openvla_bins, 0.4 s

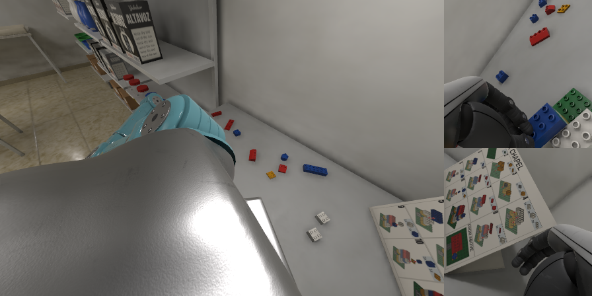R 449 446 69, 0 66 75, 88 -36 32, 51, tips 15 14 124, 21 80 125, 4 79 125. L -160 -54 725, 1 65 76, -95 24 -19, 0, tips 15 -38 124, 23 -52 124, 6 -53 123. Base. Head 78 49. Camera 584, 0 -66 -75

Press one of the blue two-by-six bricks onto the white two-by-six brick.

128 128 128 128 128 128 136 128 128 128 128 128 128 128 128 128 132 117 120 132 131 127 20 128 128 128 128 126 129 129 127 129 128 128 128 128 128
